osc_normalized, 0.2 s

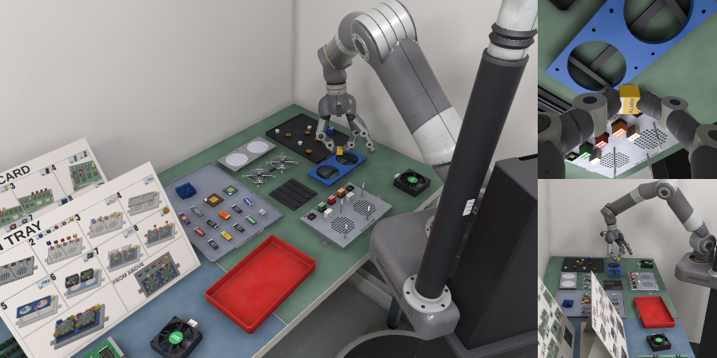R 542 83 107, -22 -3 -98, -29 -95 10, 11, tips 0 -17 175, 30 94 176, 0 17 177, -30 95 177. Base. Camera -482 576 885, 75 -19 -63, -27 -96 -3

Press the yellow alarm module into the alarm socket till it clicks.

[-0.201, -0.008, -0.014, -0.002, 0.005, -0.378, 0.99, 0.000, 0.000, 0.000, 0.000, 0.000, 0.000, 0.000, 0.000, 0.000, 0.000, 0.000, 0.000, 0.000, 0.000, 0.000]
